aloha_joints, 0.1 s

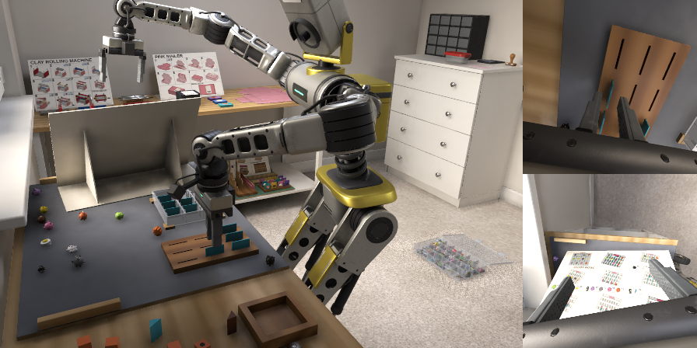R joints 125 29 -125 46 -59 92 74, 587 -318 317, 15 0 -99, -88 -45 -13, 110. L joints 110 63 -123 114 92 -73 59, 395 290 64, 0 0 -100, 19 -98 0, 24. Torso joints 362. Base. Camera 501 1127 551, -23 -90 -37, -97 24 1
[1.915, 1.103, -2.138, 1.983, 1.609, -1.274, 1.023, 0.22, 2.187, 0.503, -2.188, 0.800, -1.025, 1.603, 1.284, 1.00, 0.362, 0.000, 0.000, 0.000]

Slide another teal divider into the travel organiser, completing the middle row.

[1.907, 1.099, -2.140, 1.983, 1.603, -1.267, 1.024, 0.22, 2.187, 0.503, -2.188, 0.800, -1.025, 1.604, 1.284, 1.00, 0.362, 0.000, 0.000, 0.000]
